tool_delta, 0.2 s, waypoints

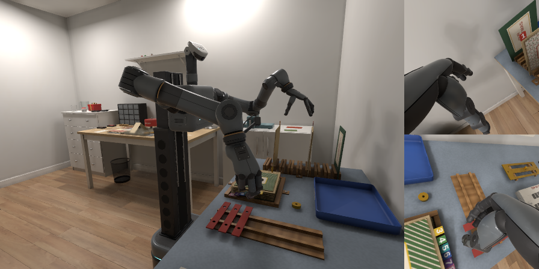R 127 270 567, 7 93 36, 23 33 -91, 26, tips 17 25 123, 25 68 124, 6 68 124, -13 40 67. L 503 115 1097, 0 100 0, -89 0 46, 96, tips 17 13 122, 29 -106 123, 6 -107 125, -18 -107 121. Base. Camera 348, -1 19 98, 100 3 0

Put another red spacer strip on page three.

R493511499495495482501t500500500i500500500m500500500r500500499 L500500500 B500500500
